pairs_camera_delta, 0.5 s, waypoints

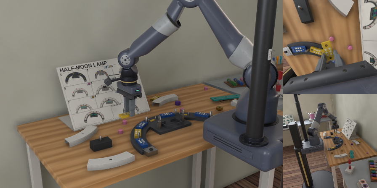R -48 73 1400, 1 95 32, -57 -26 78, 25. Base. Camera 612, -1 -95 -32

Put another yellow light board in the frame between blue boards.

position x=+86 y=-18 z=+80 rotation rx=-0.1 ry=-7.3 rz=-2.9 grip=-3 | base forward=+0 left=+0 turn_left=+0.0
